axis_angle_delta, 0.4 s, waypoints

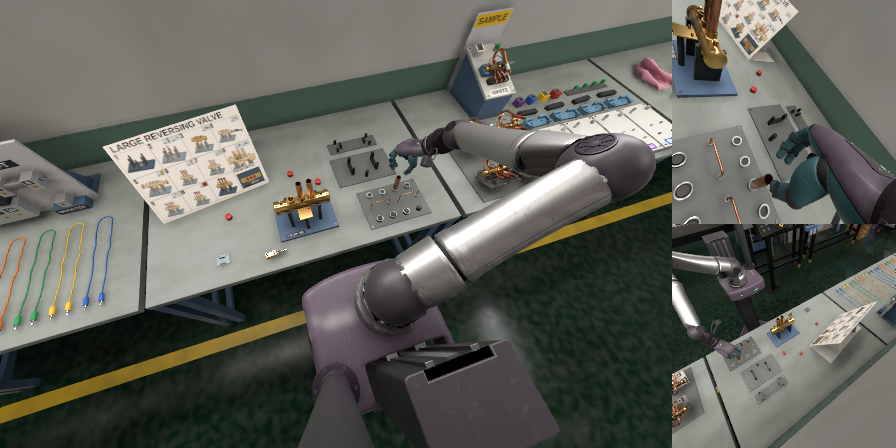R 483 -258 136, 0 1 -100, 82 57 1, 31, tips 15 24 125, 24 70 125, 6 70 125, -10 40 66, -21 39 60. Base. Camera 2 132 823, 44 -14 -89, -30 -95 0

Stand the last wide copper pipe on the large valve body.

position: 0.1 -0.7 -5.7; rotation: -0.88 -0.40 -0.24 0.4; thumb: 0.0 0.0 0.0; index: 0.0 0.0 0.0; middle: 0.0 0.0 0.0; ring: 0.0 0.0 -0.1; little: 0.0 0.0 0.0
base: 0.0 0.0 0.0
